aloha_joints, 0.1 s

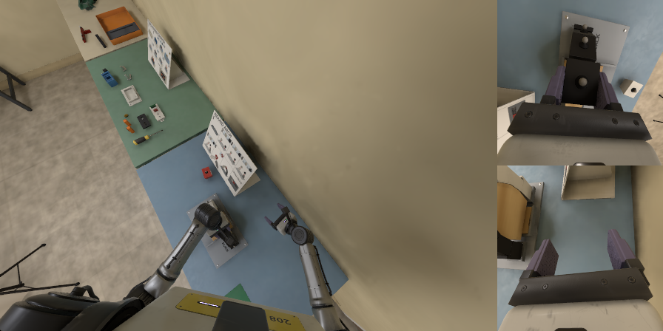R joints -19 10 -14 95 58 -39 110, 324 -98 960, 48 66 -58, 81 -59 0, 80. L joints -19 11 -20 112 23 -99 68, 204 129 988, -26 -25 -93, -70 71 0, 45. Torso joints 679. Base. Head 10 68. Camera 216 10 1803, 37 7 -93, 17 -98 0
[-0.336, 0.188, -0.343, 1.959, 0.398, -1.723, 1.191, 0.47, -0.337, 0.177, -0.253, 1.666, 1.009, -0.685, 1.919, 0.85, 0.679, 0.000, 0.000, 0.000, 0.175, 1.187]

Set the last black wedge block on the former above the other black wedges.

[-0.336, 0.187, -0.342, 1.951, 0.398, -1.715, 1.188, 0.37, -0.336, 0.178, -0.253, 1.666, 1.009, -0.685, 1.919, 0.85, 0.679, 0.000, 0.000, 0.000, 0.175, 1.187]
